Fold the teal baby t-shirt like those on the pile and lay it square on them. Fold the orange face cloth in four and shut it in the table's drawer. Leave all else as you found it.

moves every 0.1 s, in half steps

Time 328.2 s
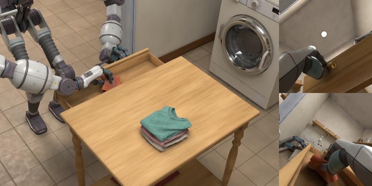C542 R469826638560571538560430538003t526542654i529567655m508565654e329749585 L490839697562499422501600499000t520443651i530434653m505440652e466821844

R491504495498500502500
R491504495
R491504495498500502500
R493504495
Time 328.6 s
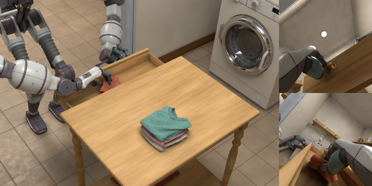C542 R468827636559572537561431538003t526542654i529567655m508565654e328749585 L490839697562499422501600500000t520443651i530434653m505440652e466821844

R493504495499500504500
R491504495
R491502495498498502500
R491504495498498502500
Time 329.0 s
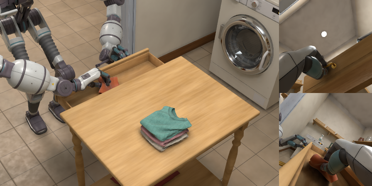C542 R466829635558573536562432539003t526542654i529567655m508565654e327747585 L490839697562499422501600499000t520443651i530434653m505440652e466821844

R493504495498500502500
R493506495497500504500e500488500
R491504495e502486500
R493502495498500502500e500488500
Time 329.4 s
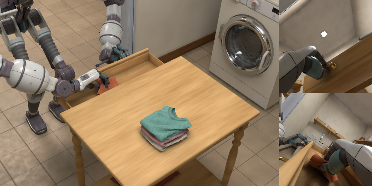C542 R464830634556575536563433540003t526542654i529567655m508565654e327745585 L490839697562499422501600499000t520443651i530434653m505440652e466821844

R491504495497500504500
R491504495
R493504495
R491504495498500502500
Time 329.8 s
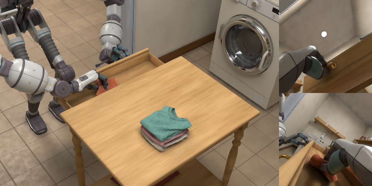C542 R463831632555576535564435540003t526542654i529567655m508565654e327744585 L490839697562499422501600499000t520443651i530434653m505440652e466821844

R491504495497500504500
R491502495497500504500
R493504495
R491506495498500502500
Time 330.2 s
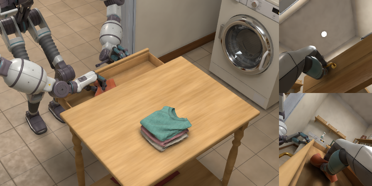C542 R461832631554577534566437541003t526542654i529567655m508565654e326743585 L490839697562499422501600499000t520443651i530434653m505440652e466821844

R491506495497500504500
R493504495t501542481
R493502495497500504500
R491504495e494502499
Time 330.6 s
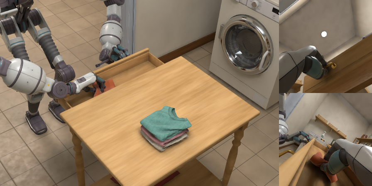C542 R459833630552579533567439542003t526542654i529567655m508564654e326741585 L490839697562499422501600499000t520443651i530434653m505440652e466821844

R493504495e490510499
R494504497500500502500e492508501
Re494500501
hold
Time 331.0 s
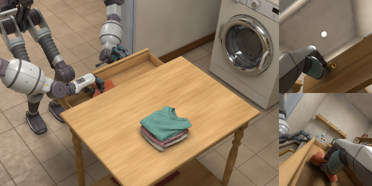C542 R458834629551580532568439542003t526542654i529567655m508564654e324742585 L490839697562499422501600499000t520443651i530435653m505440652e466821844

hold
hold
hold
Rt501541482i500475488m499487494
R498500500t499530488i500484493m498495497
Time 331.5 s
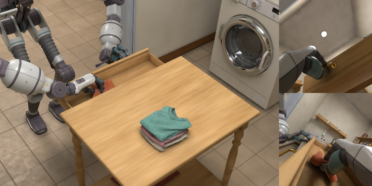C542 R458834629551580532568440542004t525542654i529567655m507564654e324743585 L490839697562499422501600500000t520443651i530434653m505440652e466821844

Rt497507496i501503498m498510499
Rt496491499i501517500m499519500
R498500502t496488499i501518500m500518500
R498500502498498500500t497486500i500516500m500516501
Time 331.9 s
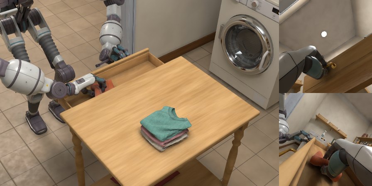C542 R458835629551580532568440542029t522534653i530583654m506583654e323743585 L490839697562499422501600499000t520443651i530434653m505440652e466821844

Rt499493500i500506500m500506501
Rt500499500i500501500m500501500
R498500500i500498500m500498500
Ri500498500
